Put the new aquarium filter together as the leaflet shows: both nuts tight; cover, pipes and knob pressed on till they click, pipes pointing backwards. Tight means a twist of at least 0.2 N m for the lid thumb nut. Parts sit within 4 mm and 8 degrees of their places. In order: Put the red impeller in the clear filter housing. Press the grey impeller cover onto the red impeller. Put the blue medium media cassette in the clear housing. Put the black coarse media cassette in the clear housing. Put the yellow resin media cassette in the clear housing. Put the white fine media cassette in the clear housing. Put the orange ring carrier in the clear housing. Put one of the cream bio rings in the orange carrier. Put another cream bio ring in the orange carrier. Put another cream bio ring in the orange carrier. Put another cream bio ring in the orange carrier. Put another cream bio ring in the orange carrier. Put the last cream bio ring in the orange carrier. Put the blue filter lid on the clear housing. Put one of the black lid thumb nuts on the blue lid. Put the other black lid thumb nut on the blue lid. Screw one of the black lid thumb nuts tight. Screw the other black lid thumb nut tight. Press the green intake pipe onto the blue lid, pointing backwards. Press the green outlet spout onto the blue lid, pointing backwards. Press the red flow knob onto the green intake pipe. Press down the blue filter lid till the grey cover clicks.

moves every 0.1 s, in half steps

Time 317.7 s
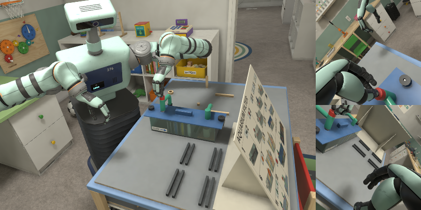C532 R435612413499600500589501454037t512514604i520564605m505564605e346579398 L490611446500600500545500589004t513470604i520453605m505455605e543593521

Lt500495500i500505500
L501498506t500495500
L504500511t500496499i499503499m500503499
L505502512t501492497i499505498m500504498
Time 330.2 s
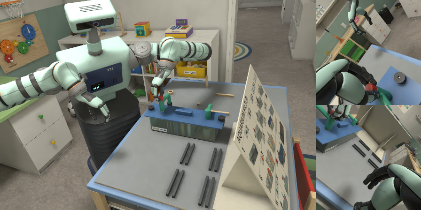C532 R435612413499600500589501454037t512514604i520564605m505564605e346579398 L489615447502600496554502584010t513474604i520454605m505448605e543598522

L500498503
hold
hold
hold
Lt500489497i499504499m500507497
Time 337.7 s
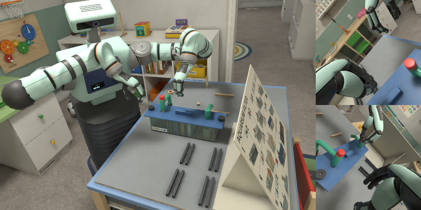C532 R468605434498600500590502457037t512514604i520564605m505564605e389571398 L511608437499600501546500589000t513462604i519456605m505459605e543595520

R601496563500496497500 L529546487t500493498i500504499m499503499
R595504561500496497500 L511548496t500497499i500502499m500501499
R568516546 L502548501i500501500
R542524527499498494500 L497542500t500498499
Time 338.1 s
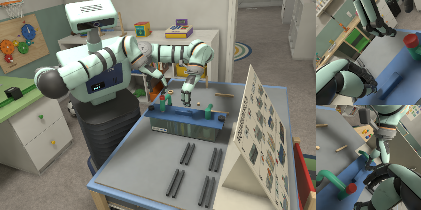C532 R488607446498600500591502459037t512514604i520564605m505564605e410571408 L516620436500600500546500589000t514462604i520456605m505458605e543602521

R517516511 L496522499t500497498m499501499
R502504501 L496504499
Lm499501500
Lt500497499i499502499
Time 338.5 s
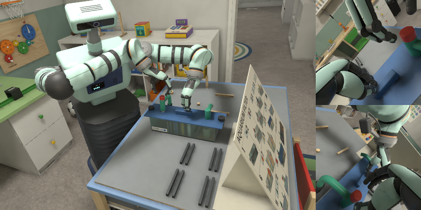C532 R491609447500600500592500460037t512514604i520564605m505564605e413573409 L516623435500600500546500589000t514463604i520455606m504458605e543604522

R499502502 L499498502
R496518499500498500500 L497504503m500502499
R494534498 L496508502
R496542499503498500500e501546490 L494508501e497518495
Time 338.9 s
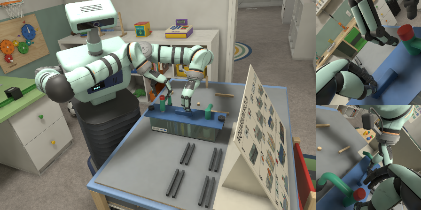C532 R491613447500600500592500461037t512514604i520564605m505564605e413576408 L516624436500600500546500589000t513463604i520456605m504459605e543604522

R496544502 L496508502
R497540500 L497510500t500492498i500503499m501503499
R498530499 Lt501489496i499505498m500505497
R498514499
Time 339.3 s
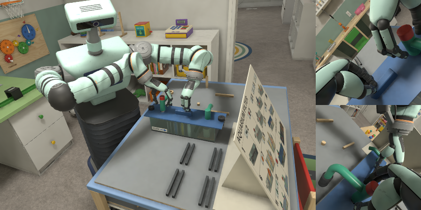C532 R490622448500600501592500461037t512514604i520564605m505564605e413583406 L516624436500600500546500589000t513462604i520456605m505459605e542606522

hold
Lm500504498
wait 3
R498498499
R500498497
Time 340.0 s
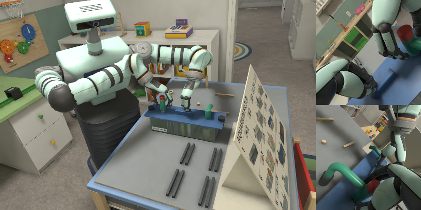C532 R490623447500600501592500461037t512514604i520564605m505564605e413583406 L515624436500600500546500589000t513462604i520457605m505459605e542606522

hold
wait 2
Rt500505500i500495500m500495500
hold
Ri500495500m500495500
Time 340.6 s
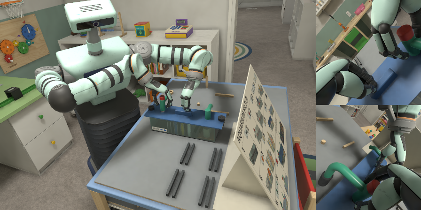C532 R491623447500600501592500461033t512516604i520562605m505562605e413584406 L515624436500600500546500589000t513462604i520457605m505459605e542606522

Rt500504500i500495500m500495500
Ri500495500m500495500
Rt500503500i500495500m500495500
Rt500504500i500495500m500495500
